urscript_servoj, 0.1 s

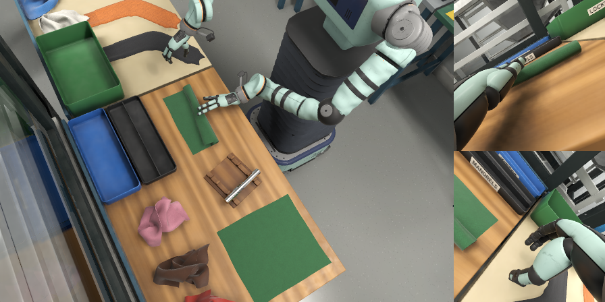R joints 60 52 -64 93 61 -73 82, 575 -202 906, 0 -1 -100, 100 0 0, 46, tips 13 10 104, 17 69 105, 4 69 105. L joints 46 17 -77 76 -7 -69 136, 522 -23 778, 45 -28 -85, -89 -14 -43, 25, tips 47 -87 63, 22 -120 81, 4 -130 85. Torso joints 293. Base. Camera 900 562 1938, -27 -31 -91, -87 49 8
servoj([1.0483, 0.9061, -1.1141, 1.6258, 1.0641, -1.2746, 1.4361]) # right
rq_move(109) # right
set_thumb([0.013, 0.010, 0.104]) # right
set_index([0.017, 0.069, 0.105]) # right
set_middle([0.004, 0.069, 0.105]) # right
servoj([0.8012, 0.2931, -1.3524, 1.3221, -0.1285, -1.1966, 2.3818]) # left
rq_move(175) # left
set_thumb([0.047, -0.087, 0.063]) # left
set_index([0.022, -0.120, 0.081]) # left
set_middle([0.004, -0.130, 0.085]) # left
set_torso([0.293])
set_base([0.000, 0.000, 0.0000])

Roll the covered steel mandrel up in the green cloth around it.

servoj([1.0484, 0.9052, -1.1142, 1.6237, 1.0642, -1.2737, 1.4347]) # right
servoj([0.8028, 0.2838, -1.3564, 1.2944, -0.1392, -1.1773, 2.3893]) # left
rq_move(177) # left
set_thumb([0.046, -0.087, 0.063]) # left
set_middle([0.004, -0.128, 0.085]) # left
set_base([0.000, 0.000, -0.0004])
